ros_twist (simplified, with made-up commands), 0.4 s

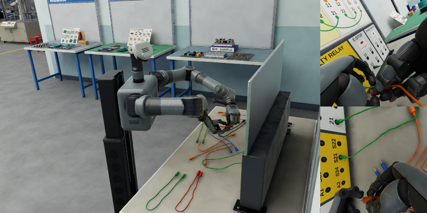R 534 44 144, 92 37 -12, 5 -42 -91, 0, tips 16 37 123, 25 59 125, 6 49 123, -14 43 56. L 559 42 139, 0 -37 -93, -32 88 -35, 10, tips 18 -27 108, 25 -63 108, 6 -44 66, -13 -42 58. Base. Camera 492 -1497 921, -20 90 -39, 98 19 -6

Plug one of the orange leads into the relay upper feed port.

right_twist: {linear: {x: 0.000, y: 0.000, z: 0.000}, angular: {x: 0.00, y: 0.00, z: 0.00}}
right_gripper: {position: 0.000}
right_thumb: {thumb_x: 0.000, thumb_y: 0.000, thumb_z: 0.000}
right_index: {index_x: 0.000, index_y: 0.000, index_z: 0.000}
right_middle: {middle_x: 0.000, middle_y: 0.000, middle_z: 0.000}
right_ring: {ring_x: 0.000, ring_y: 0.000, ring_z: 0.000}
left_twist: {linear: {x: 0.003, y: 0.002, z: 0.003}, angular: {x: 0.00, y: 0.00, z: 0.00}}
left_gripper: {position: 0.015}
left_thumb: {thumb_x: 0.000, thumb_y: -0.003, thumb_z: -0.001}
left_index: {index_x: 0.000, index_y: 0.000, index_z: 0.000}
left_middle: {middle_x: 0.000, middle_y: 0.000, middle_z: 0.011}
left_ring: {ring_x: 0.001, ring_y: 0.002, ring_z: 0.013}
cmd_vel: {linear: {x: 0.000, y: 0.000}, angular: {z: 0.000}}
